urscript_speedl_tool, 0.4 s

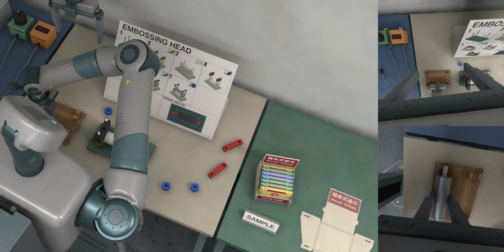R -323 1581 883, 0 100 -1, 38 1 93, 39. L -215 1325 1077, 0 100 0, 96 0 -27, 128. Base. Camera 1617, 9 86 49, 99 -10 0

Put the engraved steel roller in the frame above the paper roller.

speedl(in_tool([-0.159, 0.024, -0.170, 0.00, 0.00, 0.00]), a=5) # right
rq_move(198) # right
speedl(in_tool([-0.001, 0.001, -0.001, 0.00, 0.00, 0.00]), a=5) # left
rq_move(0) # left
set_base([0.000, 0.000, 0.000])
